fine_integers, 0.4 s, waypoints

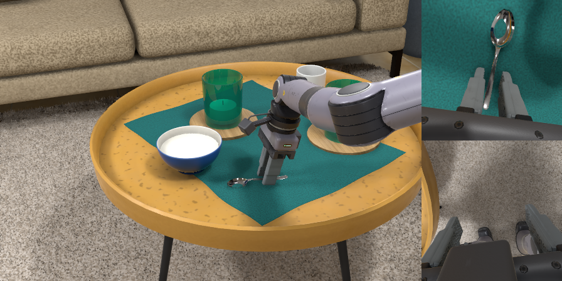R 454 7 570, 0 0 -100, 0 -100 0, 94. L 390 582 434, 6 22 -97, 100 2 7, 23. Camera -607 935 1135, 84 -19 -50, -25 -97 -4
45428,683,57018,-31415,19,11,9400,39038,58155,43402,-21056,-21614,-3013,2332

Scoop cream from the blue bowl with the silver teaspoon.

45428,684,57017,-31416,19,11,9400,38974,58550,43603,-20829,-21358,-3473,2443
